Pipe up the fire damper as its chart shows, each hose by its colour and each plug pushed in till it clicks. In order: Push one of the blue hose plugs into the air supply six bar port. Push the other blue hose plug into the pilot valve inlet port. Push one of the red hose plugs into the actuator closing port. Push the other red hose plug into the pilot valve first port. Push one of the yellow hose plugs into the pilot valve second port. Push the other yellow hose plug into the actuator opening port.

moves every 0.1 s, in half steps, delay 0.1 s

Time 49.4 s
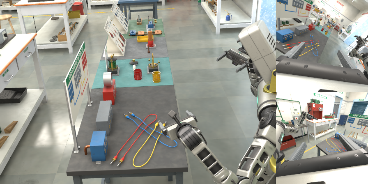C527 R606674657429511431431471567110e669736703 L525683547482520596593472523110e580728490

hold
R500494500 L500494500
R500480500e500480503 L500480500e500480500
R500464500e500464500 L500464500e500464500
R500454500e500454500 L500454500e500456500
R500454500e501454501 L500454500e500456500
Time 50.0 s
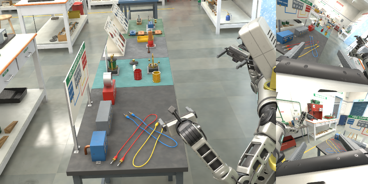C527 R606667657429511431431471567110e669728704 L525676547482520596593472523110e580721490

R500462500e500462497 L500462500e503460500
R500476500e499478493 L500476500e504474502
hold
R500500500 L500500500
hold
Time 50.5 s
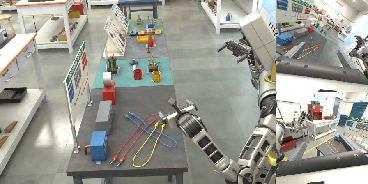C527 R606662657429511431431471567110e669723703 L525670547482520596593472523110e580716490

hold
hold
B500500495
B500500485
B500500472
L500500503 B500500461
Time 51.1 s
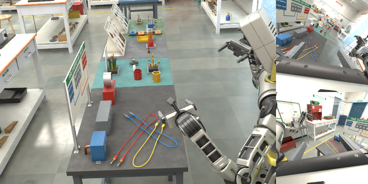C527 R608662658427511433433471569110e674723702 L524670551485520597594472520110e576715494

R501500501 B500500451
B500500443
L501498501 B500500435
B500500429
L500500503 B500500425
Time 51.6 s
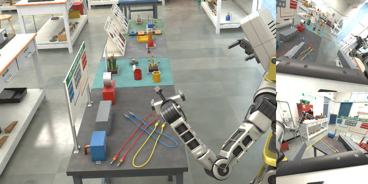C527 R622662666415511448447471580110e693723697 L520670576504520598596472502110e561715508

B500500424
B500500424
B500500426
B500500429
B500500435
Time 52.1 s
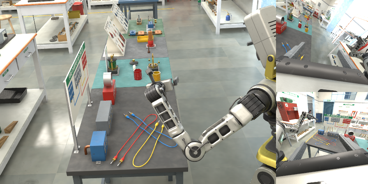C527 R648662672403511477474471592110e728723678 L524670619534520592592472472110e540715544

B500500442
L499500499 B500500451
B500500461
L500500497 B500500471
L499500496 B500500483
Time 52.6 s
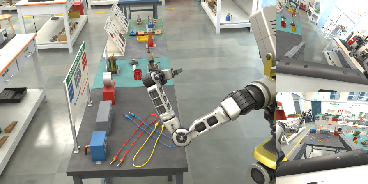C527 R665662671401511496493471596110e743723664 L532670643551520584585472455110e535715565

R497500500 B501500494
B507500500
B517500501
B529500500
B539500499
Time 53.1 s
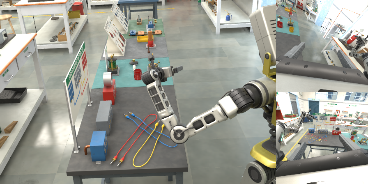C527 R664661673401511497494471596110e742723666 L532670647552520583584472454110e533715568

B548500499
B555500499
B560500500
B564500500
B566500500
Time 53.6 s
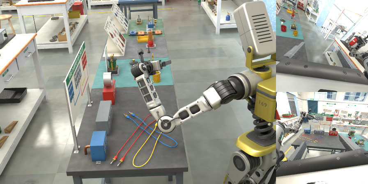C527 R651662697401511498495471596110e729723689 L518670671552520583584472454110e519715592

B565500499
B563500499
B559500500
B554500500
B546500500
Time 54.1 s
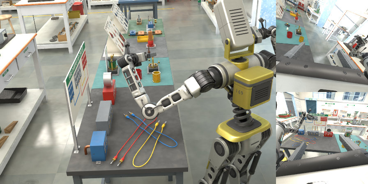C527 R632662731401511498495472596110e708723724 L499670705553520583584472453110e499715628

B538500499
B528500500
B517500500
B507500500
B501500503
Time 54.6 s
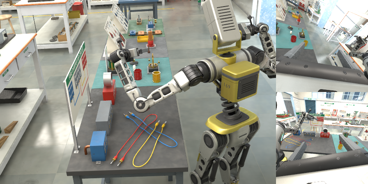C527 R624662745401511498495472596110e702723735 L491670719553520583584472453110e492715639

B499500510
B500500517
B500500524
L499500499 B501500531
B501500537
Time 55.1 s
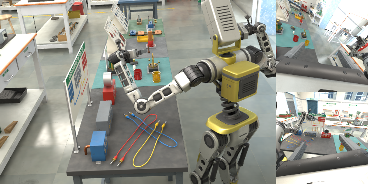C527 R619662745401511492489471595110e696723742 L488670711548520586586472458110e494715630

B500500543
B500500549
B500500555
L499500499 B500500560
B500500565
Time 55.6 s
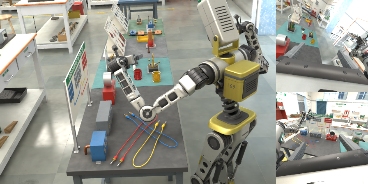C527 R603662745404511474472471592110e678723757 L480670687531520593593472475110e502715608

R499500499 B500500569
B500500572
B500500576
B500500579
B500500581
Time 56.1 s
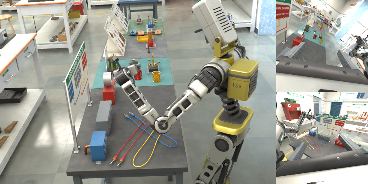C527 R580662739415511449448471580110e649723771 L478670650504520598596472501110e521715579

B500500582
B500500583
B500500583
B500500583
B500500582
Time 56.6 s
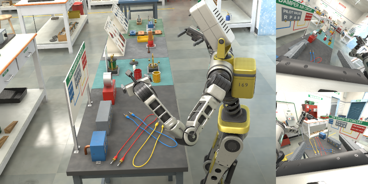C527 R557662725435511425425471560110e612723777 L487670608474520594591472531110e551715555

B500500581
B500500579
B500500576
B500500573
B500500569
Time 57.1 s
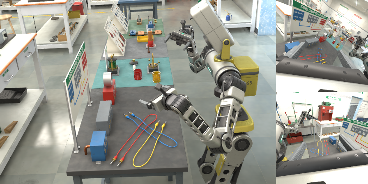C527 R540662705461511409411471535110e577723772 L508670574447520582577472557110e584715541

B500500565
B500500560
B500500555
B500500550
B500500544
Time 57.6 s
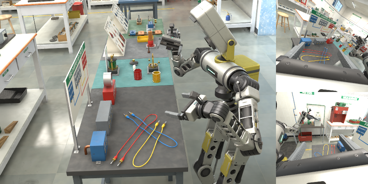C527 R531662688483511402405471513110e553723761 L531670552429520568562472573110e611715538

L499500501 B500500537
R500500503 B500500531
B500500524
B500500518
L499500501 B500500511
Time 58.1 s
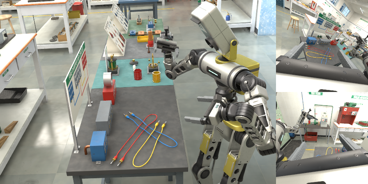C527 R528662678495511401404471502110e542723754 L545670543421520558553472580110e624715539

hold
hold
hold
hold
hold
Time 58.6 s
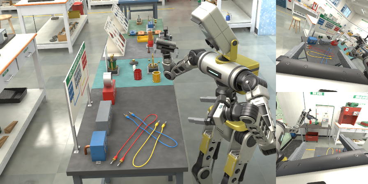C527 R528662677496511401404471500110e542723754 L546670542421520558552472581110e625715539

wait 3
R492504497500504500500 L501514501496498498495
R481508493501508499496 L504532502492496494482
R464514489504516499500 L505558503484494488500
R447520485506522498496 L508580503478492482484
R433528485507528496500 L510592502476490479500
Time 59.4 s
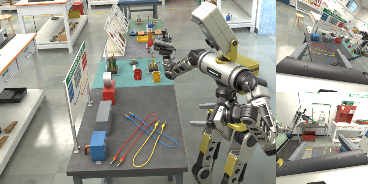C527 R521665674486514402404472510102e543722755 L547682543420532551546477586076e631718541

R423532485509534495496 L511598504474488477485
R421534487507536493500 L512600505474488477500e537522521
R423536491507536493496 L512600505474490477485e533520522
R425536497507536493500 L511598504475490474500e533514519
R428536500507536493496 L513598502476490473487
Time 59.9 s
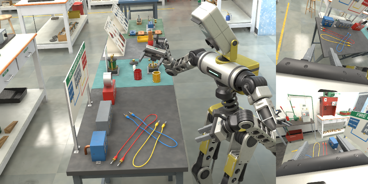C527 R500674671457523413411476538094e545717760 L550709544426560531532490594046e642724547

R430536503506536492500 L514594504480490475500
R433538506506536492496 L514586504482490476495
R437538510506536492500 L510562502486492481500
R440538513503536492495 L506538500492494488500
R441538515503536492500 L503518500496498496500
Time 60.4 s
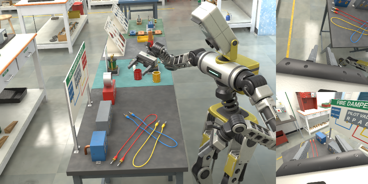C527 R482684673433531433426480564081e543711763 L553729545437576516523499597028e648725549

R448540517505536490496
R452540518503536492500 L500500500
R455542521502536490496
R459542523502534490500
R463542522502534490496e474498483
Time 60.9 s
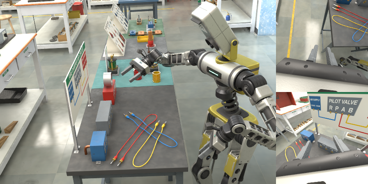C527 R469696678418539459449483585073e537705762 L554730545437577515524500597028e648725550

R469542522501536489500e473512476
R472542522499536490496
R475544523499534490500
R480546523499534490496
R484546522499534490500
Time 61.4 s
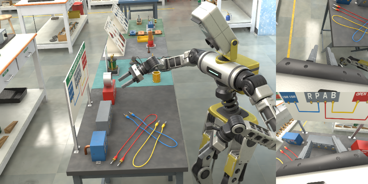C527 R461708685413548487479487597061e531712753 L553730545437576515524500597028e648725550

R487544519499534490496e480516472
R492544518496534490500e474480488
R495546518495536491496e470460497
R499548520495536491500e472464493
R502548517496534490496e474476486
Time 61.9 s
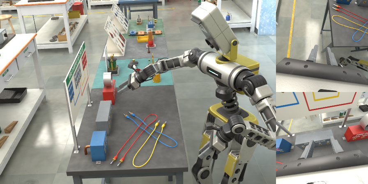C527 R459720690418555514511491599053e524708749 L554730545437576515524500597028e648725550

R505548514495534491500e477492477
R506548510495534491496e479502473
R509550508493534493500e482508471
R512550505493534493495e485514468
R515550502493534493500e486516467
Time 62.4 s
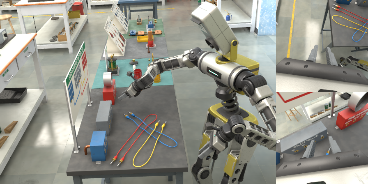C527 R461734693430562536542494591040e519709742 L553730545437576515524500597028e648725549

R518550500492534494496e486512467
R519550497492536494500e488514465
R519550494492534494496e488514465
R520552490490534495500e485504468
R519552488490534495497e482494468
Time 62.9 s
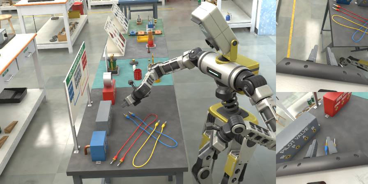C527 R466748691448569551569498573032e515712733 L553730545437576515524500597028e648725549

R519546488492530497500e485492471
R516538488493526498500e489496475
R512526489496518498500e491500481
R507516493496510498500e495500488
R504508496e499500496
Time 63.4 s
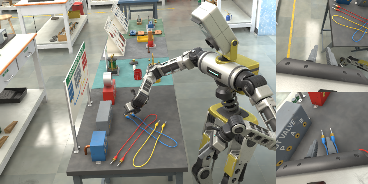C527 R470757689461573557582500557029e512711727 L553730545437576515524500597028e648725550

Re499498499
R500502500500500500500
hold
hold
hold
R497512505e498494504
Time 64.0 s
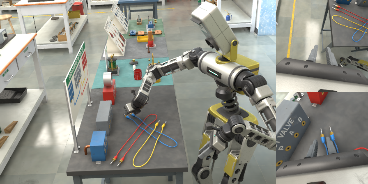C527 R470757689461573556583500556029e512711726 L553730545437576515524500597028e648725549

R494526511500498500500e498490507
R489534518500496500500e498486510
R487536519e498486510
R487528519e498490507
R489518512e498492504
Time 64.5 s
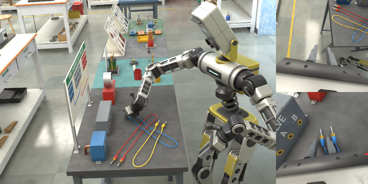C527 R468765692461573556582500558029e512708728 L553730545437576515524500597028e648725550

R495510507
hold
hold
R501498499500500500471
hold
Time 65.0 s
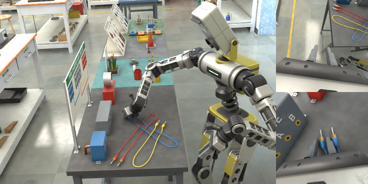C527 R467767694460573556582500558029e512707729 L553730545437576515524500597028e648725550

R500500500
hold
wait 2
R499492490500494500500e493488498
R499480477500488500500e486476491
R496468456500480500500e480466480
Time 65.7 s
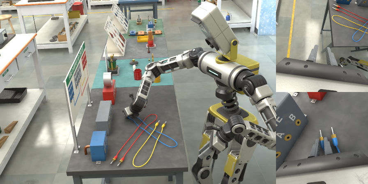C527 R467766693460573555580500559014e511706729 L553730545437576515524500597028e648725550

R494464433500474500500e475460466
R492472416500468500500e476468452
R492484406500466500500e482484446
R493492402500466500500
R493494402501464501500
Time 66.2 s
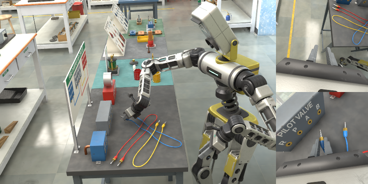C527 R465759671446573542561500580014e505699716 L553730545437576515524500597028e648725549

R495496400500464500500
R493496399499466501500
R493494399499464501500
R495496400500464500500
R495496400500464500500
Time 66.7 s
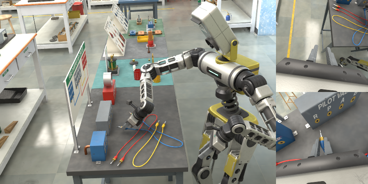C527 R463757644434572521531500595014e504699700 L553730545437576515524500597028e648725549

R495496400499466501500
R493496405499468501500
R490498413499474501500e508492445
R483504435499486501500
R477508459500494500500
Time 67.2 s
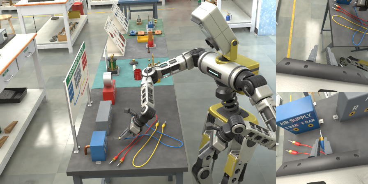C527 R461757619430572502503500600014e506698685 L553730545437576515524500597028e648725549

R478508482
R485506495
R492504499
R496502498
hold
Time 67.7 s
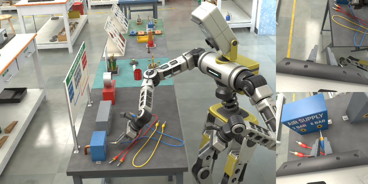C527 R457759615431572501502500600014e507699682 L553730545437576515524500597028e648725549

hold
hold
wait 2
R494500502
R487500503500502497500
R480500502
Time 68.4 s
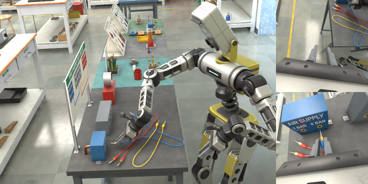C527 R456759615431572502502500600014e507699682 L554730545437576515524500597028e648725549

R477498499
R473498500
R469500501
R467500502
R464500502
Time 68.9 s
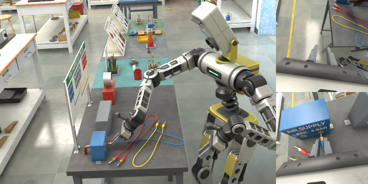C527 R449759615432573502503500600014e508699679 L554730545437576515524500597028e648725549

R467500502
R463500503
R466500504498500504500 L496502498
R481500503
R491500502
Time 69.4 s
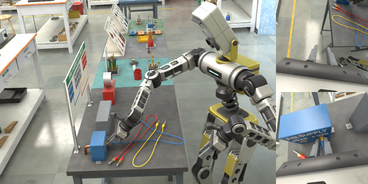C527 R446759615433574502503500600014e509699678 L554729545437576515524500597028e648725549

R499500501
R504500502
R507500502
hold
hold
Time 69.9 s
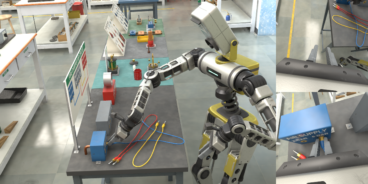C527 R446759615432573501502500600014e508699679 L553730545437577515524500597028e648725549

hold
hold
hold
hold
hold
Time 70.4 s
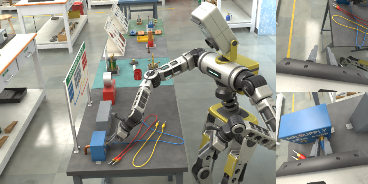C527 R446759615431573501502500600014e508699679 L553730545437577515524500597028e648725549

hold
hold
hold
hold
hold
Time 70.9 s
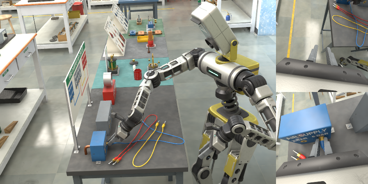C527 R446759615431573501502500600014e508699679 L553730545437577515524500597028e648725549

hold
hold
hold
hold
hold
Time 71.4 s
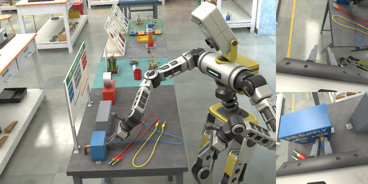C527 R446759615431573501502500600014e508699679 L553730545437577515524500597028e648725549

hold
hold
hold
hold
R507500502501502499514
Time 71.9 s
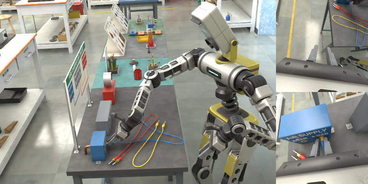C527 R446759615431573501502500600014e508699679 L553730545437577515524500597028e648725549

hold
hold
hold
R500500500
hold
hold
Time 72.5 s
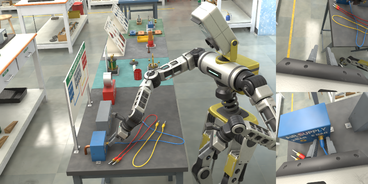C527 R446759615432573502503500600028e508699679 L554730545437576515524500597028e648725549

R501498499
R507490499
R517478504
R531468520500502500500
R543466542500508500500
R541482571500520500500
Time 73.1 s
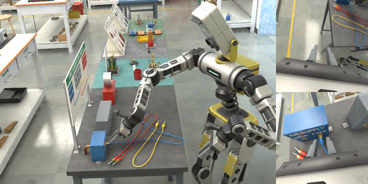C527 R452753618432573503504500600028e505696686 L554730545437576515524500597028e648725549

R534502590499530499500
R532512597499536499500
R534512598501536499500
R534512598501536499500
R534512598501538499500
